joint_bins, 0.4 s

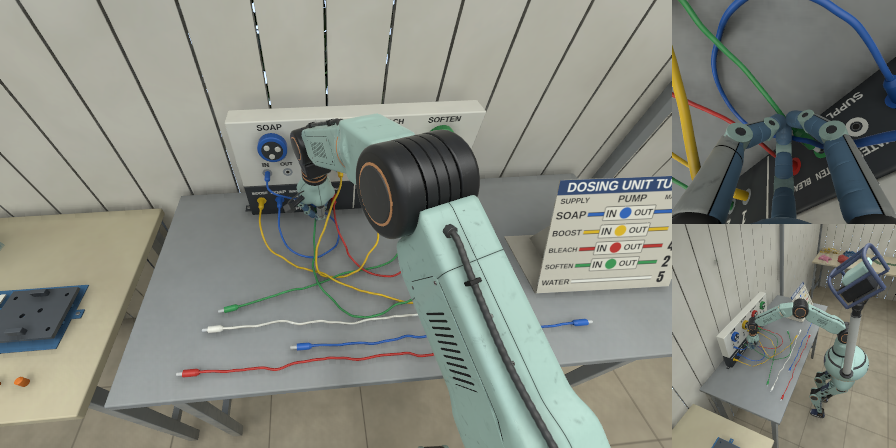R joints -18 48 65 -6 53 8, 624 195 67, 13 0 -99, 96 23 13, 0, tips 0 -6 147, 11 5 148, -5 3 148. Torso joints 278. Base. Head -6 49. Camera 50 202 676, 66 -7 -75, -10 -99 0

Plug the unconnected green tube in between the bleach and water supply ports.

130 141 102 133 151 113 13 128 128 128 128 128 128 128 128 128 128 128 128 128 128 128
